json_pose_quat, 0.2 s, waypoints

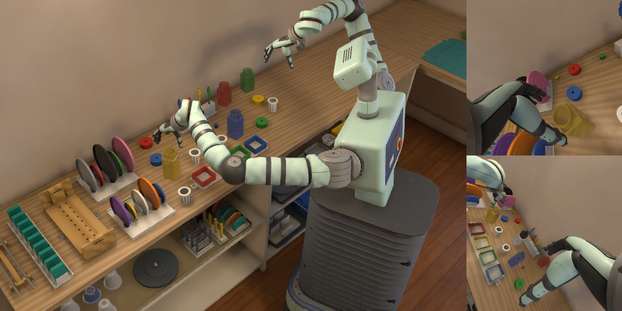R 425 -84 415, 0 -1 -100, 100 0 0, 81, tips 13 -10 103, 18 89 104, 3 90 105. L 707 236 170, 0 0 -100, -98 -18 0, 76, tips 13 5 104, 20 -83 105, 5 -83 105. Base. Camera -126 1331 1361, 34 -65 -68, -89 -46 0
{"right": {"position": [0.425, -0.084, 0.415], "rotation": [0.001, 0.706, 0.708, -0.003], "gripper": 0.081, "thumb": [0.013, -0.010, 0.103], "index": [0.018, 0.089, 0.104], "middle": [0.003, 0.090, 0.105]}, "left": {"position": [0.707, 0.236, 0.170], "rotation": [0.001, -0.768, 0.640, 0.001], "gripper": 0.076, "thumb": [0.013, 0.005, 0.104], "index": [0.020, -0.083, 0.105], "middle": [0.005, -0.083, 0.105]}, "base": [0.000, 0.000, 0.000]}

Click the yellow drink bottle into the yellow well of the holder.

{"right": {"position": [0.425, -0.083, 0.414], "rotation": [0.000, 0.707, 0.707, -0.001]}, "left": {"position": [0.712, 0.234, 0.158], "rotation": [0.005, -0.768, 0.640, -0.002], "middle": [0.005, -0.082, 0.106]}}
